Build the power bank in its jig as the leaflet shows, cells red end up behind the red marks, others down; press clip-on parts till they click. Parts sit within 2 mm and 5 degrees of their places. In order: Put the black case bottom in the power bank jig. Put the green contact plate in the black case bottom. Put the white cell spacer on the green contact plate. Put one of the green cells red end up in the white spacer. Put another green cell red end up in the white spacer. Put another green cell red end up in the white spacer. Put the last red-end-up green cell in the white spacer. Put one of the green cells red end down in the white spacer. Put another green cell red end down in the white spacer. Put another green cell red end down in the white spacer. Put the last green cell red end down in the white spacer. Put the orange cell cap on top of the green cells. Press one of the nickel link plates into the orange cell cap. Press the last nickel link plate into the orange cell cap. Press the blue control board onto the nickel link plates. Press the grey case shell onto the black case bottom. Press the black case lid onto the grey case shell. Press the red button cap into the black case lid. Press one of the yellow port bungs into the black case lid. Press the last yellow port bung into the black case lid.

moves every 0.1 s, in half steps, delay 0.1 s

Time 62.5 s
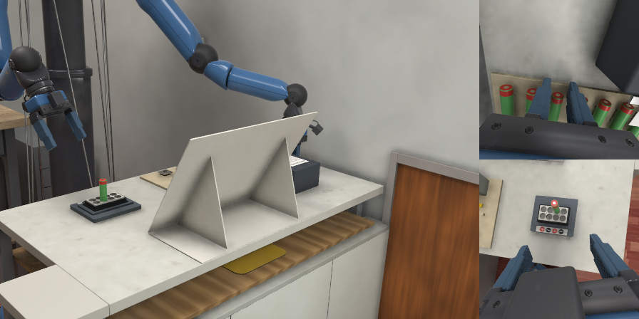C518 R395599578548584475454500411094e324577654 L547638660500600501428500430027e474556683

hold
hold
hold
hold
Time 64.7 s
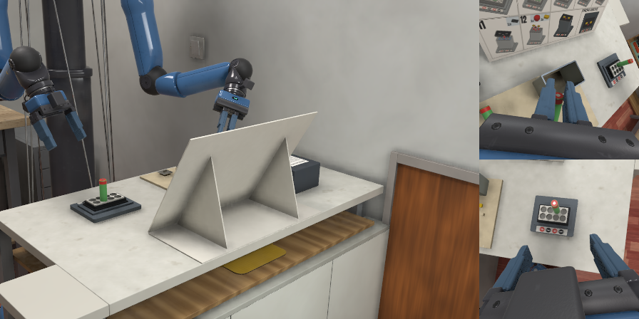C518 R395599578548584475454500411094e324577654 L487602615478567429406466497017e430577694

L391490420460524498500
L391490420458522496500
L390488422458518496500
L390484422458516494500
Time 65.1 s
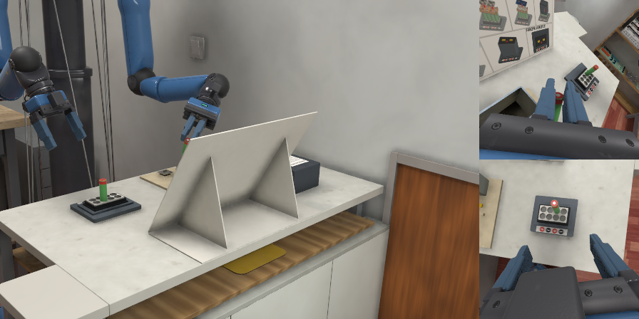C518 R395599578548584475454500411094e324577654 L463600597467543416407472522017e421579698

L392480422459514492500
L392478426458510494500
L392476428460508494500
L392480432463506493500
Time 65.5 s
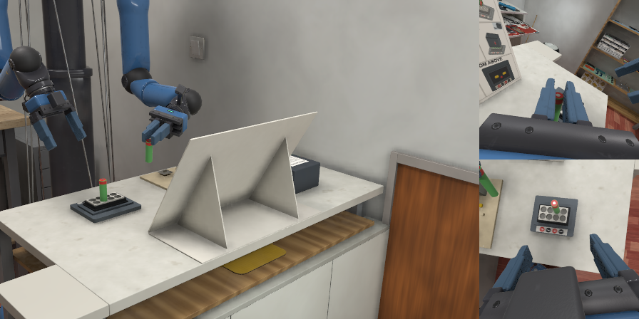C518 R395599578548584475454500411094e324577654 L436594579461516409408488538017e418579700

L391486438466502493500
L402500449474500494500
L419512463482500494500
L446520477490498497500
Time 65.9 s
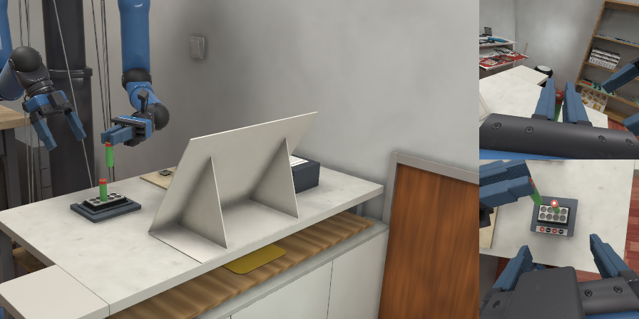C518 R395599578548584475454500411094e324577654 L418594569461502408408499539017e418579698

L475526490
L492520497
L498510500
L498504500
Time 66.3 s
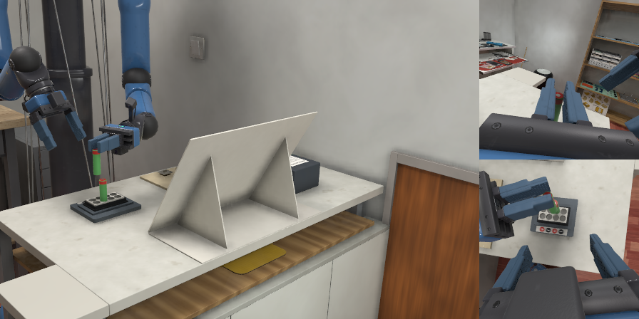C518 R395599578548584475454500411094e324577654 L415598568462501408408500538017e418579697

hold
hold
L502504502500500498500
L504510504
L502530502
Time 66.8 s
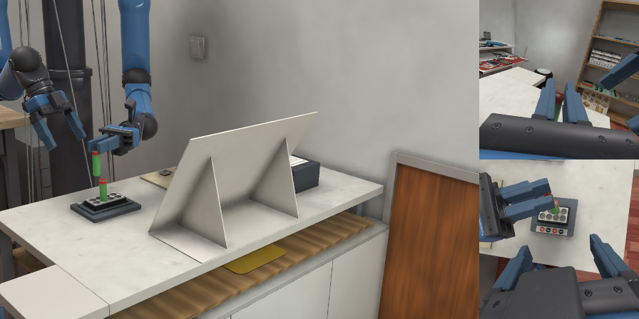C518 R395599578548584475454500411094e324577654 L415599568462501408408500538017e418579697

L500550500
L500558500
L500554500
L500536500
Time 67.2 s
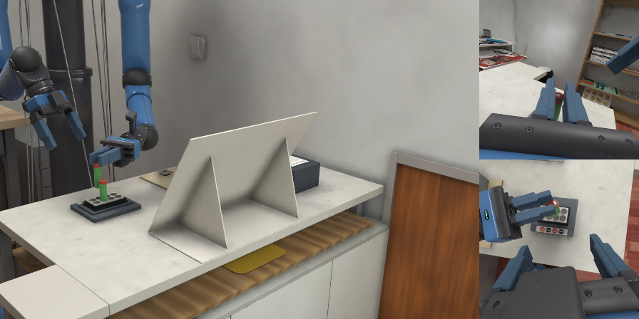C518 R395599578548584475454500411094e324577654 L415610568462501408408500538017e419578693

L500518500
L500510500
L500510502
hold
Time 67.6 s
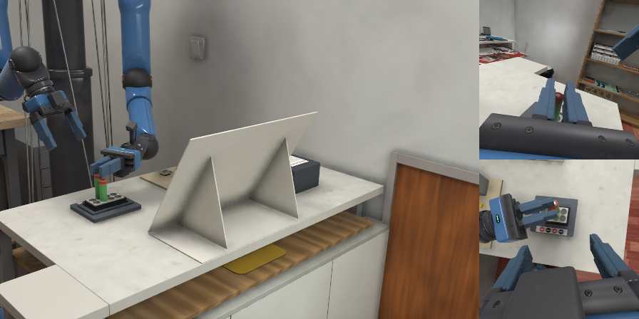C518 R395599578548584475454500411094e324577654 L415614568462501408408500538017e420578692

hold
hold
L500500500500500500516
hold
hold
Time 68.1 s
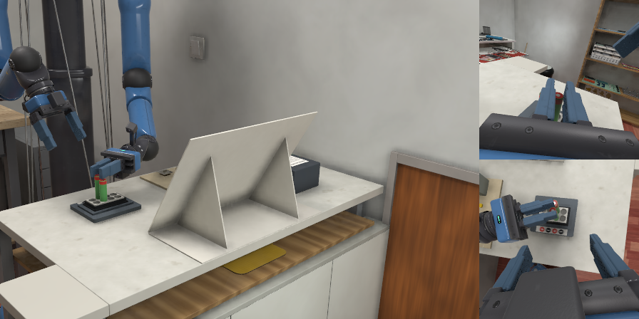C518 R395599578548584475454500411094e324577654 L415615568462501408408501538017e420578691

hold
hold
hold
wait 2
L508482505
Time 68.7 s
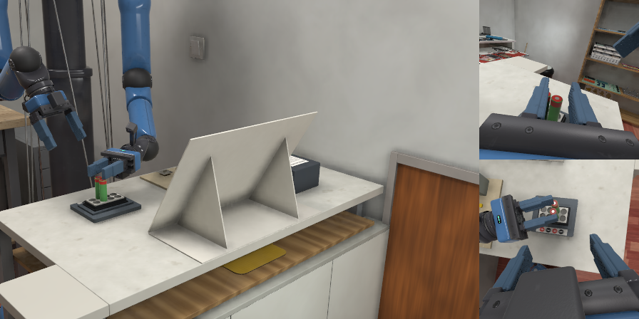C518 R395599578548584475454500411094e324577654 L415615568462501408408501538033e420578691

L521466512502500500500
L554464529506500503500
L584468548512500503500
L601480561520498504500
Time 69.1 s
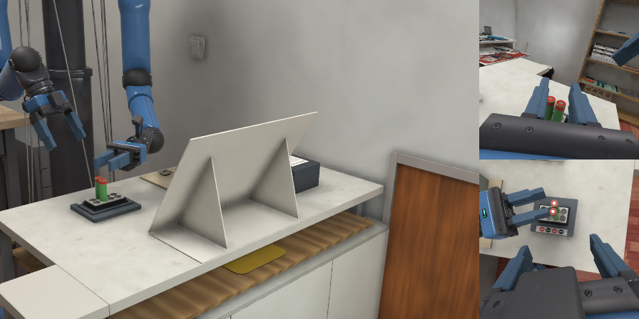C518 R395599578548584475454500411094e324577654 L426608574462506408408497538033e419579698

L607492566526496504500
L608500568530492505500
L606504570534490505500
L608502570538488505500
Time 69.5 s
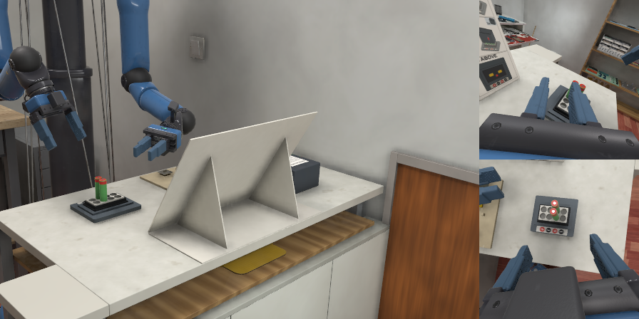C518 R395599578548584475454500411094e324577654 L447607588465522409406488533033e417579701

L610500568540486504500
L613500566540484504500
L613500566540482506500
L614502568540480504500
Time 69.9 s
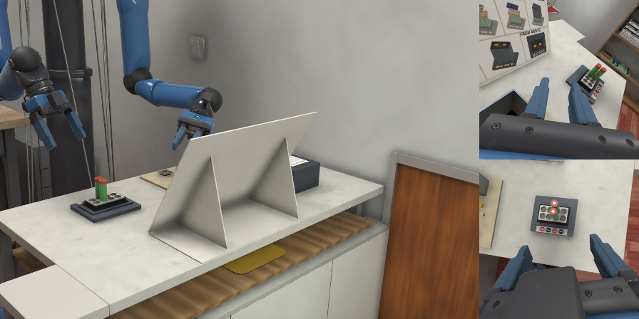C518 R395599578548584475454500411094e324577654 L472607603474547416404477517033e422578698

L614504570540478504500
L612506572540476504500
L612508574540476506500
L612512574540474506500
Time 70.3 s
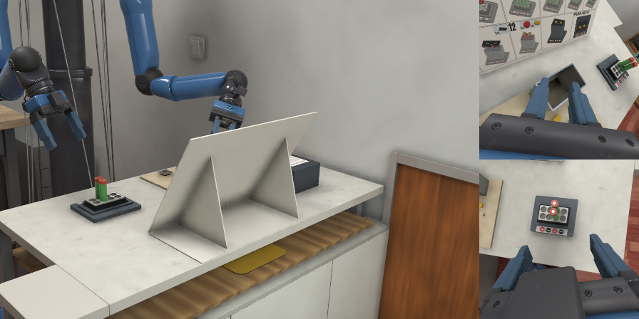C518 R395599578548584475454500411094e324577654 L497608619485569429404472492033e435577693

L610516576542472506500
L608522578542472506500
L607526580540472506500
L603530581540470504500
